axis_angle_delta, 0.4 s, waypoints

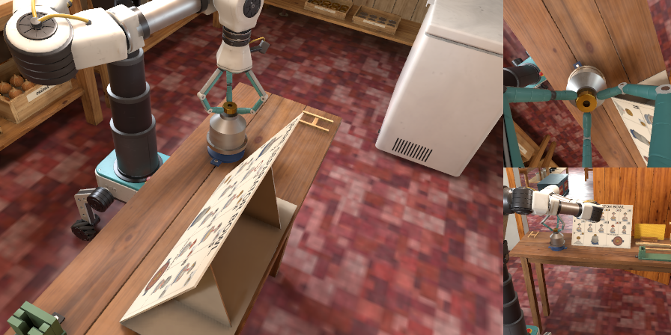R 463 -211 116, 0 0 -100, 48 -88 0, 39, tips 0 -26 166, 22 13 167, -22 13 166. Base. Camera 750 -942 715, -20 69 -70, 92 38 11

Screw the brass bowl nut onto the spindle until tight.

position: 0.0 0.0 0.0; rotation: 0.00 0.00 1.00 58.1; gripper: 4.3; thumb: 0.0 -0.2 0.1; index: 0.3 0.1 0.1; middle: -0.2 0.1 0.1
base: 0.0 0.0 0.0
